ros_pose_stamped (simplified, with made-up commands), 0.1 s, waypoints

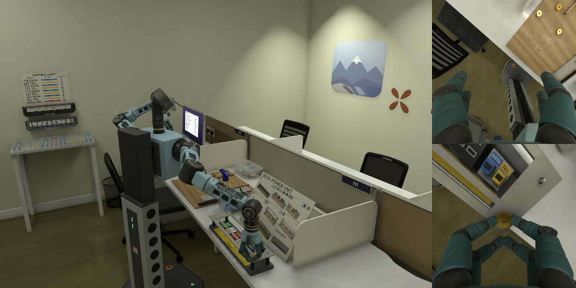R -41 -726 838, 0 0 -100, 38 -92 0, 17, tips 18 -16 130, 19 17 131, -19 5 126, -19 -5 126. L 308 321 1127, 0 1 -100, 34 -94 -1, 112, tips 19 66 131, 19 -66 131, -19 -66 131, -19 66 131. Base. Camera -949 -1442 1672, 68 68 -28, 70 -71 -2
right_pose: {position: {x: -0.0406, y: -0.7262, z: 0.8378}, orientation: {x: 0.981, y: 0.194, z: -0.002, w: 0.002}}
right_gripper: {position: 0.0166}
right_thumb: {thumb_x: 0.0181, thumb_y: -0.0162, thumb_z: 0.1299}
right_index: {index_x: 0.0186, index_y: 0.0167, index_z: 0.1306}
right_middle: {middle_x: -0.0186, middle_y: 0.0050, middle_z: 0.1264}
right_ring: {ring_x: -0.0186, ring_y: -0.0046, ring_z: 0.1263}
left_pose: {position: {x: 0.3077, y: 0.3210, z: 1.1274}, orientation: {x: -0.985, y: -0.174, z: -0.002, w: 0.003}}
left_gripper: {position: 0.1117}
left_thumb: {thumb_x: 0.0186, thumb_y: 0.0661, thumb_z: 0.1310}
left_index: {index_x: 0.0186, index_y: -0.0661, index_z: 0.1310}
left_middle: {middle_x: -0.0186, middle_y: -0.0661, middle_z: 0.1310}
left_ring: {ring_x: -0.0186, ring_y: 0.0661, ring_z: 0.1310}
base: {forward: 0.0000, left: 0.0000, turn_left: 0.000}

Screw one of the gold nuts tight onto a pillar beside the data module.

right_pose: {position: {x: -0.0407, y: -0.7207, z: 0.8381}, orientation: {x: 0.999, y: 0.054, z: 0.002, w: 0.000}}
right_gripper: {position: 0.0019}
right_thumb: {thumb_x: 0.0185, thumb_y: 0.0106, thumb_z: 0.1160}
right_index: {index_x: 0.0186, index_y: -0.0231, index_z: 0.1036}
right_middle: {middle_x: -0.0186, middle_y: -0.0217, middle_z: 0.1074}
right_ring: {ring_x: -0.0186, ring_y: 0.0219, ring_z: 0.1073}
left_pose: {position: {x: 0.3084, y: 0.3211, z: 1.1271}, orientation: {x: -0.985, y: -0.174, z: -0.001, w: 0.002}}
base: {forward: -0.0002, left: -0.0002, turn_left: 0.000}
